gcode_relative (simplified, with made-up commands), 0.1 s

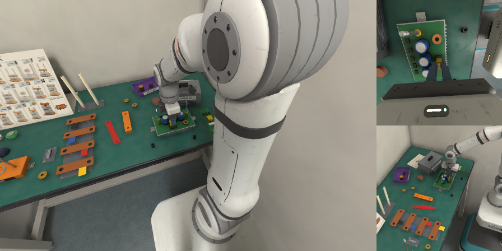R 429 41 68, 0 0 -100, -100 -1 0, 12. Camera -4 124 555, 60 -22 -77, -34 -94 0

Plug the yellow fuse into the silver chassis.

G91 G1 X0.0 Y0.1 Z-0.6 A0.0 B0.0 C0.0 S0.0
